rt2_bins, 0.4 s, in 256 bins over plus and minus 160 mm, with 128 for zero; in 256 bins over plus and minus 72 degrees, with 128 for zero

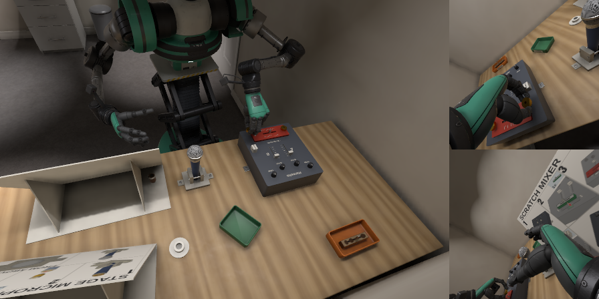R 393 -299 213, 45 88 16, 89 -46 0, 96, tips 15 -12 123, 21 106 124, 4 106 125, -13 107 122, -28 104 102. L 487 53 127, 1 -1 -100, -99 13 -1, 17, tips 16 -30 124, 24 -62 125, 6 -62 125, -9 -40 58, -21 -40 53. Base. Camera 978 -385 744, -54 37 -76, 48 87 8

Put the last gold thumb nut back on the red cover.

0 128 128 128 128 128 128 0 128 128 128 128 128 128 128 128 128 128 128 128 128 128 128 130 145 132 127 129 176 248 128 128 128 128 129 127 128 128 128 127 127 127 128 128 127 128 128 128
